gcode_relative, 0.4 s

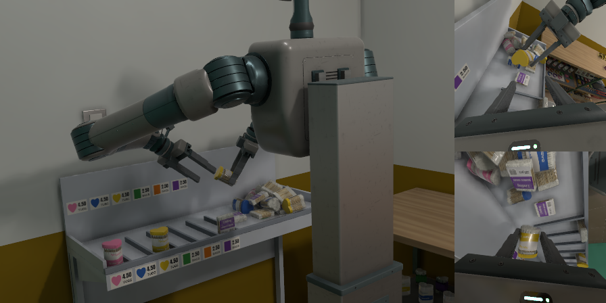R 589 -127 161, 37 33 -87, -83 54 -14, 55. L 574 4 199, -13 -76 -63, -86 -23 46, 81. Base. Camera -992 999 630, 80 -56 -19, -58 -81 -5

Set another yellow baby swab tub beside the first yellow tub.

T1 G91 G1 X-7.9 Y15.5 Z6.9 A-2.7 B-5.4 C6.6 S52.8
T2 G91 G1 X14.1 Y0.8 Z9.7 A-6.8 B-4.6 C-4.0 S80.6
